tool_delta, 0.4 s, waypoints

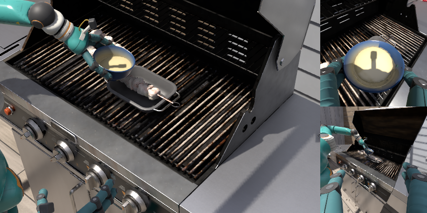R -198 837 658, 15 15 98, 97 -22 -11, 126, tips 0 -75 146, 12 74 147, -12 74 147. L -185 947 1222, 70 72 2, 2 1 -100, 104, tips 0 61 146, 12 -64 147, -12 -57 147. Camera 1078, -2 68 73, 100 4 0

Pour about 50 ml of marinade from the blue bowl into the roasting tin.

R500500500 L502501504500494500485t500463499i500531502m500532499
